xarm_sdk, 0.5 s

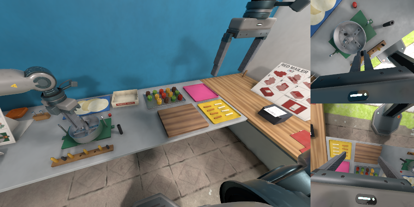R 442 -427 419, 0 0 -100, 0 100 0, 128. L 551 262 168, -1 0 -100, -50 -86 1, 12. Base. Camera 135 -24 600, 72 -21 -67, -28 -96 0
right.set_servo_cartesian([441.6, -426.9, 418.9, 179.9, -0.1, 180.0])
right.set_gripper_position(850)
left.set_servo_cartesian([550.9, 262.5, 167.5, 179.7, 0.4, -30.2])
left.set_gripper_position(77)
base.move(0.0, 0.0, 0.0)

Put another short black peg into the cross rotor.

right.set_servo_cartesian([441.7, -426.5, 418.8, 179.9, -0.1, 180.0])
left.set_servo_cartesian([592.2, 279.5, 164.6, 180.1, 0.3, -15.2])
left.set_gripper_position(0)
base.move(0.0, 0.1, 0.0)
